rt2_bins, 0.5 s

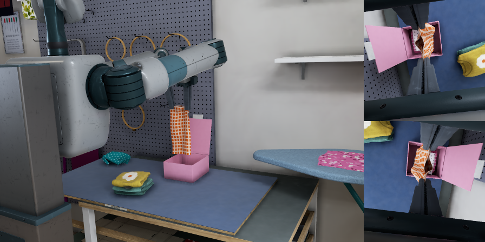R 770 -48 381, 15 11 -98, 99 -1 15, 2. L 769 39 382, 14 -11 -98, -99 -1 -14, 2. Base. Camera -725 -896 657, 84 50 -20, 50 -86 -4

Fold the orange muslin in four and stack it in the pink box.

0 128 129 128 128 128 128 255 128 128 128 128 128 128 255 128 128 128
